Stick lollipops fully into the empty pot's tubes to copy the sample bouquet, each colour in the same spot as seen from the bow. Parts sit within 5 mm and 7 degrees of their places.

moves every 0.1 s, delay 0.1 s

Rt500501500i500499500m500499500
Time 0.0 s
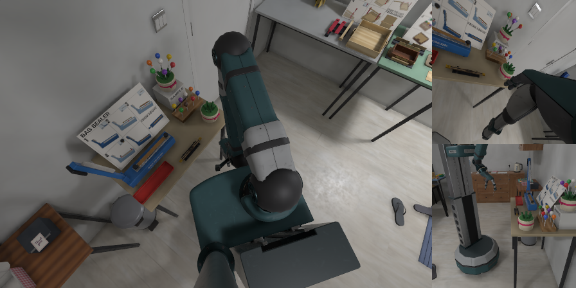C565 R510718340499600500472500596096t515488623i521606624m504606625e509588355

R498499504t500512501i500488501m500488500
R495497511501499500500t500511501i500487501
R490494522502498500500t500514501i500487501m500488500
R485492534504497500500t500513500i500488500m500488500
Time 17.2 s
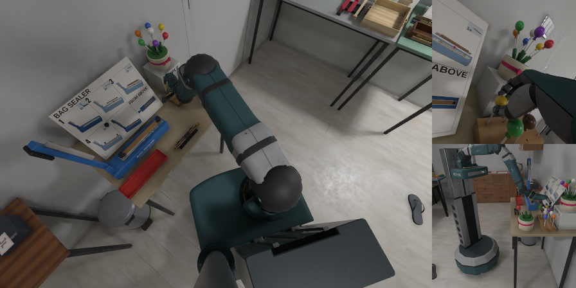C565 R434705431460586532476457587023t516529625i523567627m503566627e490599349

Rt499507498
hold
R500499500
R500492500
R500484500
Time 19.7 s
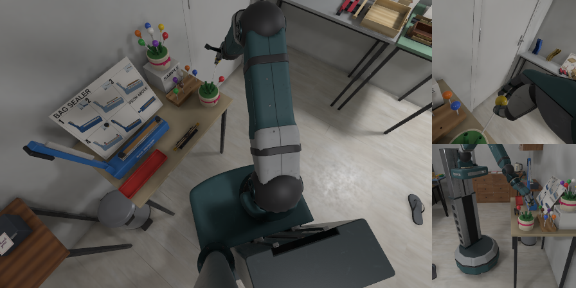C565 R501676448463591517533496594023t515529624i523567627m503567627e523568349

R501501500
hold
hold
R500502498501500500500
R500505497502500500500
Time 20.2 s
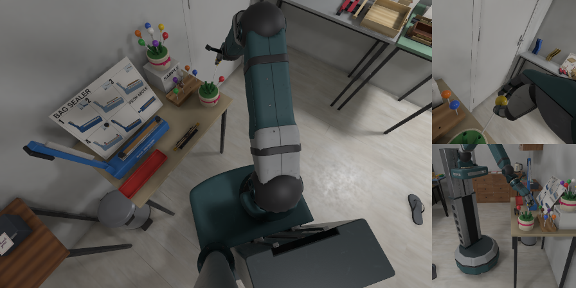C565 R501677448463591517533496594023t515529624i523567627m503567627e523568350

R499507497
R498507497
R497508497500500500500
R497510496
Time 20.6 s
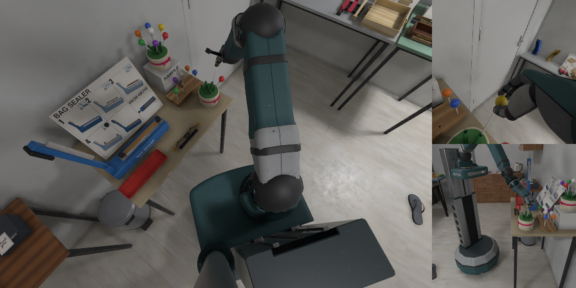C565 R501680447463591518532494594023t515529624i523567627m503567627e522570350

R497512495500499500500
R496514495
R496513495
R497511495
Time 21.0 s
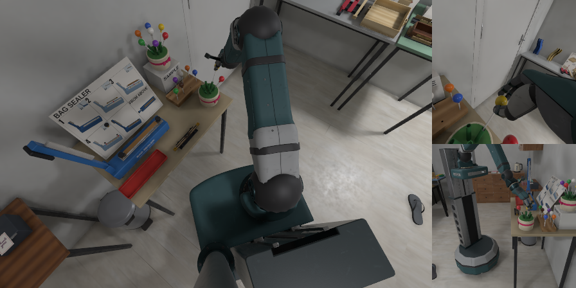C565 R499684445463591518532494595023t515530624i523567627m503567627e522572351

R498508496
R499505498501500500500
hold
R500501500500500500500
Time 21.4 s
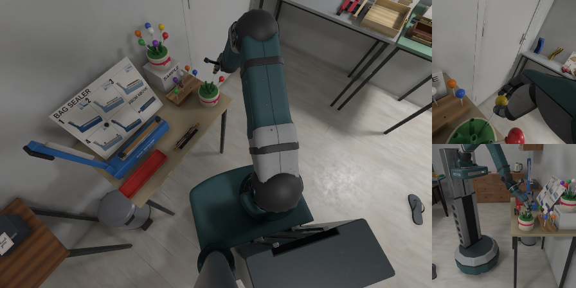C565 R499688444462591519531494595022t515530624i523567627m503567627e521574352

hold
hold
Rt499500500i500498500m500497499
Ri500499500m500499500
Rt500499500i500501500m500501500
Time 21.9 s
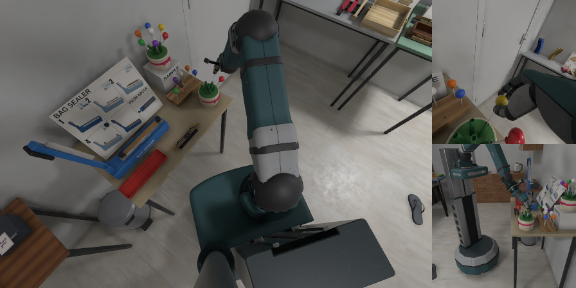C565 R498688444462591518531494595023t515529624i523568627m503567627e521574352

R500500500t500498500i500504500m500504500
R502494499t500495500i500506500m500506500
R504487499t500492500i499507499m501507499
R500481499501499499500t500495500i499503498m501503498
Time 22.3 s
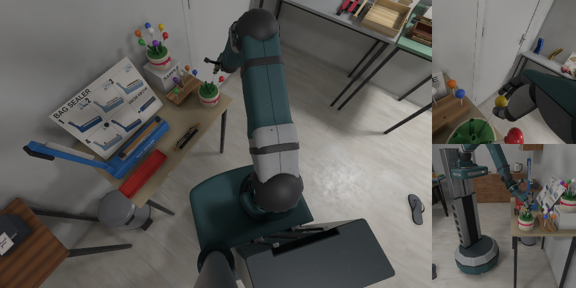C565 R499686443462591518531494595031t515526624i523572627m503571627e521573352

R493480499503496497500i499500499
R483481499505492495500i499498499m501499499
R476484500507489493500m501499500
R473488501508487492500
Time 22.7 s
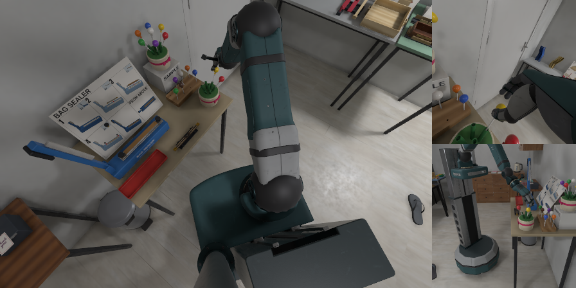C565 R494678443466592521521486597036t515522624i521572625m504573625e519567348

R473493501509487491500m500499500
R474497502509487491500
R474502502509487491500
R476506503510488491500
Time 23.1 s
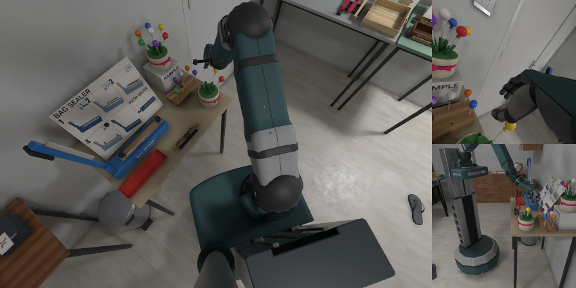C565 R483676444474593527500472596036t515522624i521572625m504572625e515568348

R478510503511489491500
R480514504511489490500
R481517504511490490500
R484521505511490490500
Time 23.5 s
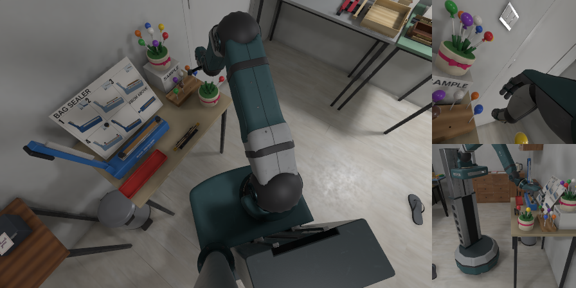C565 R475681446482591538480459589036t515522624i521572625m504572625e510576351

R486524505511491490500
R488524506510493491500
R491523506509494493500
R495518506506496495500
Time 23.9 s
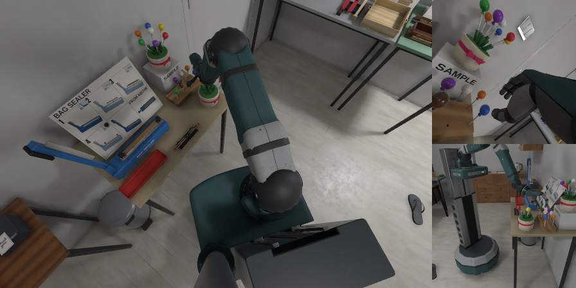C565 R471691449489586549465450579036t515522624i521572625m504572625e506587354

R497513505504498497500
R499507503
R499504501
R500501501
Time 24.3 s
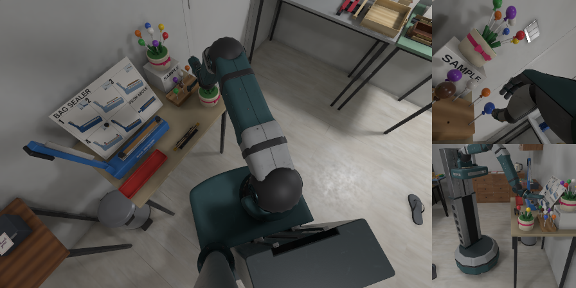C565 R470695451491585552462449577036t515522624i521572625m504572625e506592355

R500501500
hold
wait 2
R500504502
R499508505
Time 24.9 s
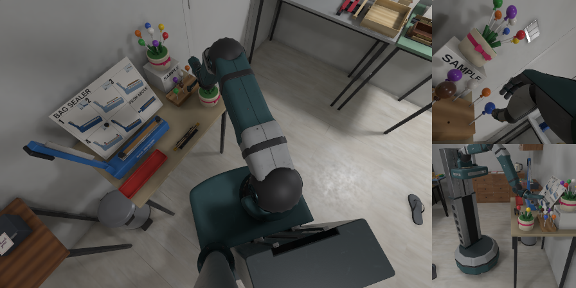C565 R470695451491585552462449577036t515522624i521572625m504572625e506593355

R499514507
R498517509
R498517509
R498514508
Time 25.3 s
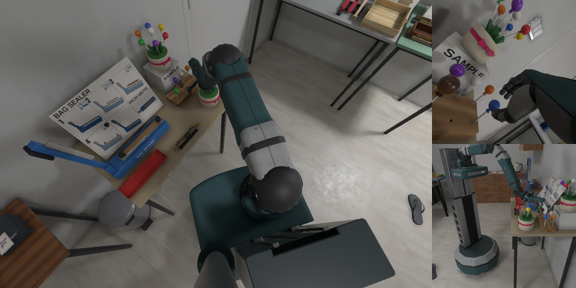C565 R469701454491585552462449577036t515522624i521572625m504572625e505601357

R499510506
R500506504
R500503502
hold
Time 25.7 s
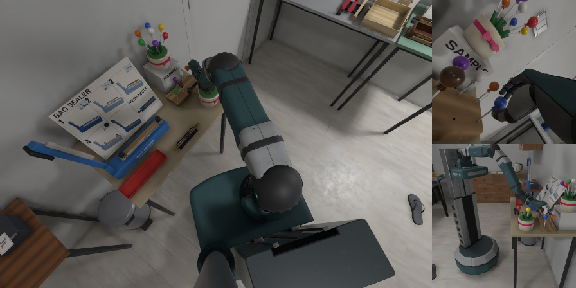C565 R469705456491585552462449577036t515522624i521572625m504572625e505605357

hold
hold
Rt501507501i501497501m500497501
hold
Rt501507500i501497501m500497501
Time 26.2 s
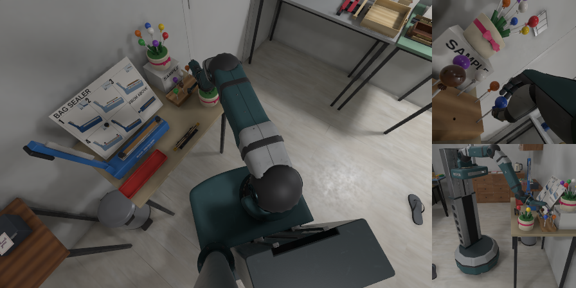C565 R469705456491585552462449577032t515525625i521571626m504571626e505605357

Ri500497500m500496500
Ri500497500m500496500
Rt500503499m500495500
Ri499497500
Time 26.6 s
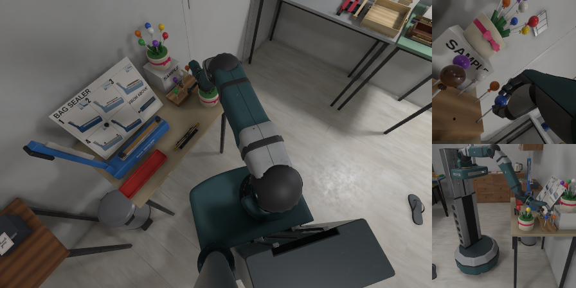C565 R469705456491585552462449577025t516528625i522568626m504567627e505605357

Rt500504499m499495499
Rt500505499m499495499
Rt500507499i500498500
Rt500508498
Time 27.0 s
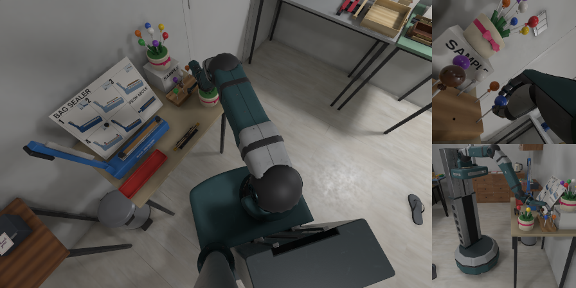C565 R469705456491585552462448577023t516528625i521568627m503565627e505605357

hold
R500499500
R500494500
R500487500
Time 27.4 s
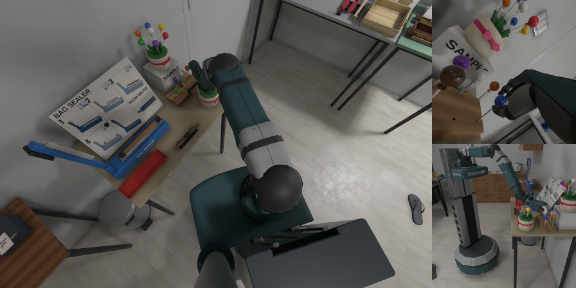C565 R469705456491585552462449577023t516529624i521568627m503565627e505605357

R500478500
R500472500498500499500
R501468500493500497500
R504465500488500495500
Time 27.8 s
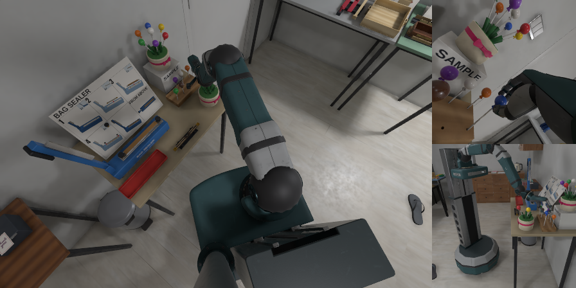C565 R469694456492587549461452579023t516529624i522568627m503565627e506594356

R508468499485501494500
R511472496484501494500
R514476494484501494500
R515477492485501494500
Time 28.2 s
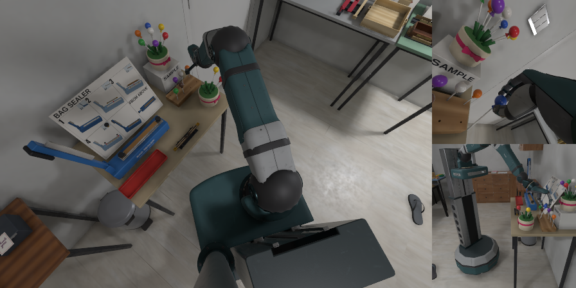C565 R473683454500596529459474587023t516530624i522569627m503565627e509581352

R515480492487501495500
R513484492490501497500
R510492494494501498500
R506499496
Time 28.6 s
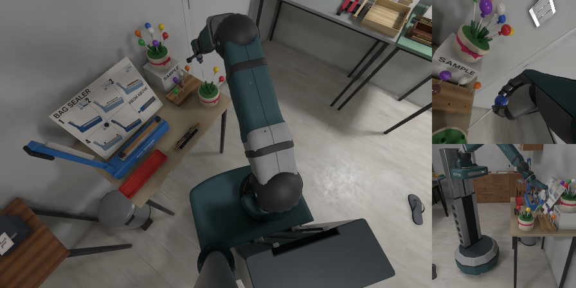C565 R478676450506599516459488590023t516530624i522569627m503565627e511575351

hold
R501502499
hold
hold
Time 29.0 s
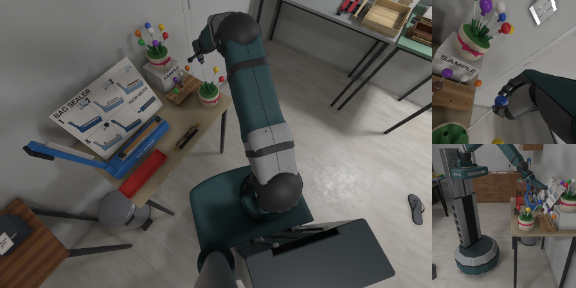C565 R479677449506599515459489591023t516530624i522569627m503565627e511574350

hold
R501503499503500501500
R502505497505501502500
R503506496
R502506497
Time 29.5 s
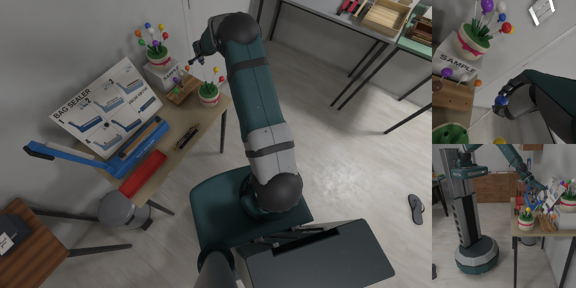C565 R480678449505598518460485590023t516530624i522569627m503565627e511574350

R502508497
R502510495
R502512494
R502514494501500500500
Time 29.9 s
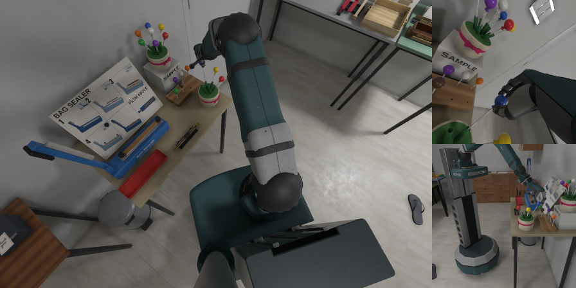C565 R481681447505598519460484590023t516530624i522569627m503565627e512574350

R503514495
R503511495
R502507497
R500504498
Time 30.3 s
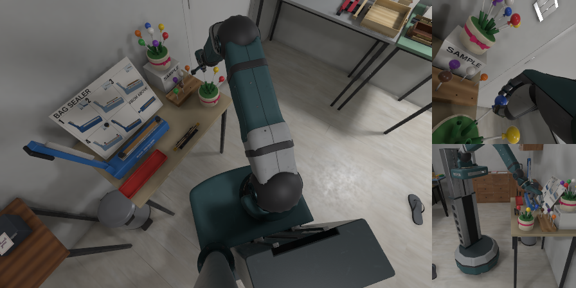C565 R482687445505598520460484590023t516530624i522569627m503565627e511576351

R500502499
hold
hold
Rt499500500i500499500m500498499
Rt500499500i500499500m500499500
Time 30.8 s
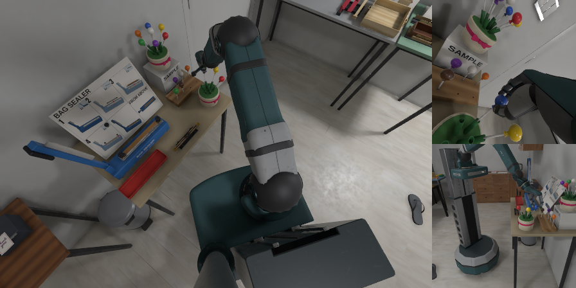C565 R482688445505598520460484590023t516530624i522569627m503566627e511577352

Rt500498500i500502500m500502500
R500500500t500496500i500504500m500504500
R499494500t500492500i500508499m500510499
R498487499t500494500i500504499m501507499
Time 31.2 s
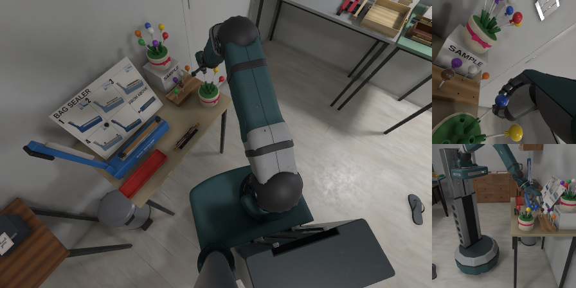C565 R482687445505598520460484590032t516525624i522573627m502570627e511576351

R491485498501499501500t499497500i500500499m501503499
R482488497503498502500m501499499
R469497498507498506500i500498499m501498499
R458506501511498509500i500498499
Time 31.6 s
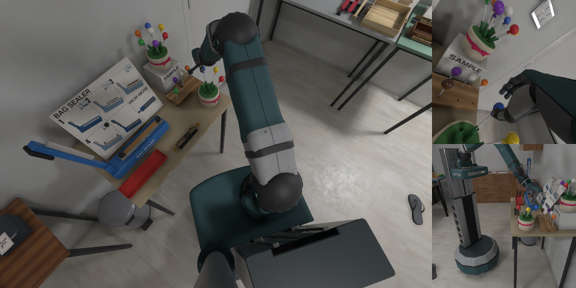C565 R474683444500597525459478588036t515522624i522573626m504573626e509574350

R455515503513498511500
R457520506513499512500
R465521507510499511500
R473520508508499508500
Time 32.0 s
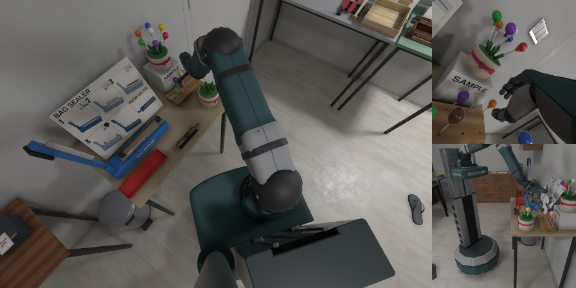C565 R457690447485591540462458582035t515522624i522572625m504572625e501586352

R482516506505499505500
R490511504503500503500
R496506502
R499503501
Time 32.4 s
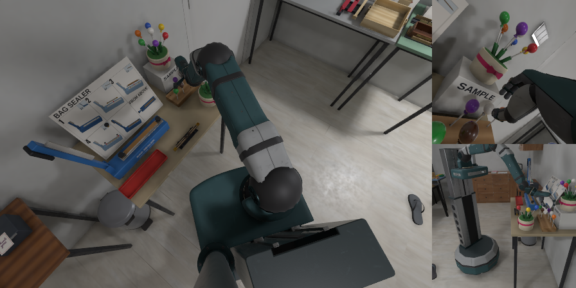C565 R452695449480588544464452580035t515522624i522572625m504572625e499595353

R500501501500500500500
hold
hold
hold
R500504501
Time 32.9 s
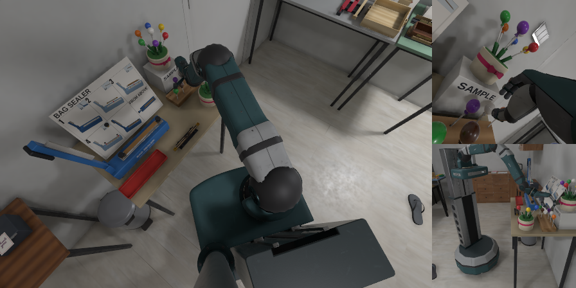C565 R451695449480588544464452580035t515522624i522572625m504572625e499595353

R499509503
R498515506
R497517508
R497517507
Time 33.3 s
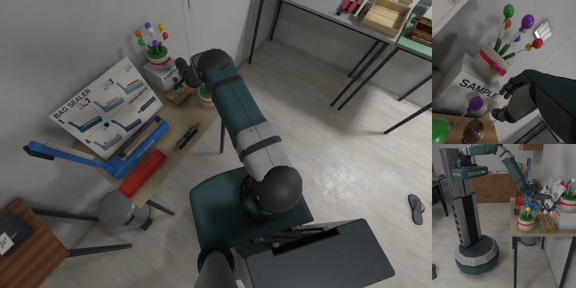C565 R451700451480588544464452580035t515522624i522572625m504572625e498602354

R497515506
R498511504
R499507502
hold
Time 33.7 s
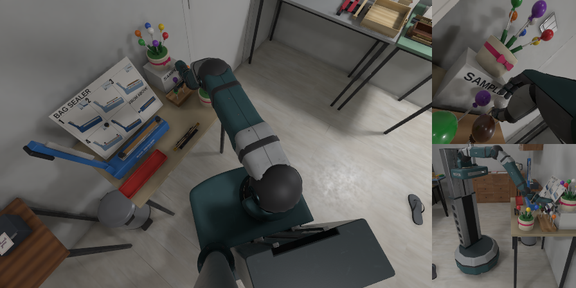C565 R450705453480588544464452580035t515522624i522572625m504572625e498608354

R500501500
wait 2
Rt501507500i500497501m500497501
hold
Rt501507500i500497501m500497501
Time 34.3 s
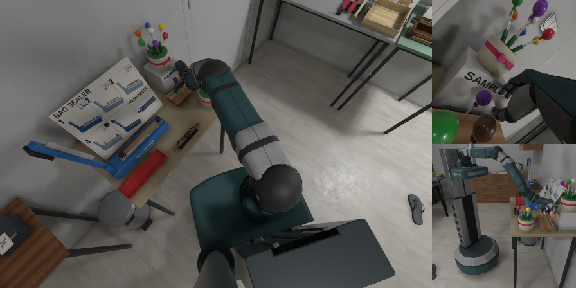C565 R450705453480588544464452580031t516525624i522571626m504571626e498608354

Ri500497500m500496500
Rt500503500i500497500m500496500
Rt500505499m500495499
Rt500506499m500495500
